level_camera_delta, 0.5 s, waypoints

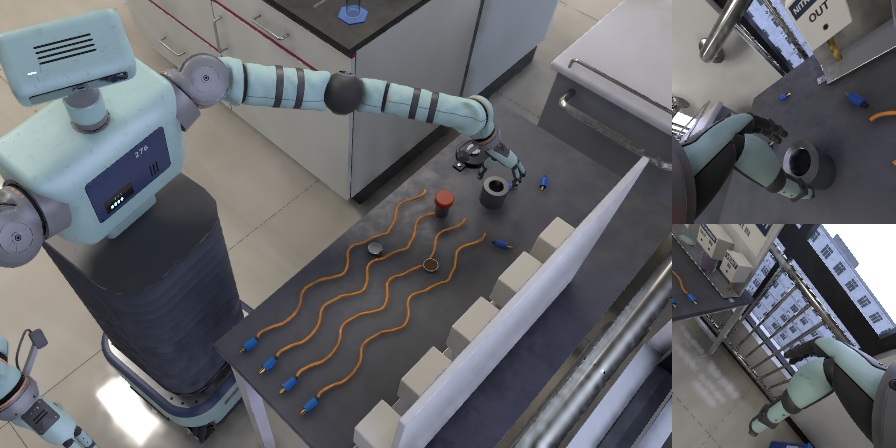R -393 962 262, 0 100 0, 79 0 -61, 81, tips 13 -10 103, 18 89 104, 3 90 105. L 391 1159 924, 0 100 0, -97 0 26, 69, tips 13 1 105, 20 -80 106, 5 -80 105. Base. Camera 2042, 0 83 56, 100 0 0

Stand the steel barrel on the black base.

R500500500500500500500 L500528502500500500489t500494500i500502500m500503500 B500500500
